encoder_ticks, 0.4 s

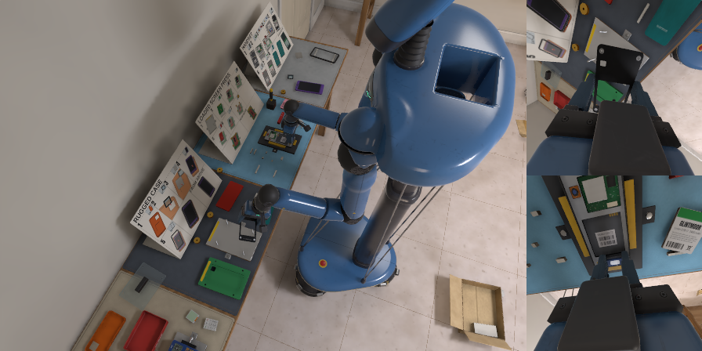R joints 1 -2 93 0 -91 -1, 423 -221 38, 0 0 -100, 0 -100 0, 27. L joints 20 -12 129 0 -96 -90, 401 333 197, 34 12 -93, -88 -32 -36, 67. Torso joints 791. Base. Camera 75 854 1518, 23 -47 -85, -93 -37 -4
2057,2025,3110,2047,1009,2039,27,2277,1912,3518,2050,957,1021,67,791,0,0,2048

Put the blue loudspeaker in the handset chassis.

2056,2024,3108,2047,1012,2040,19,2277,1912,3518,2050,957,1021,58,791,0,0,2048
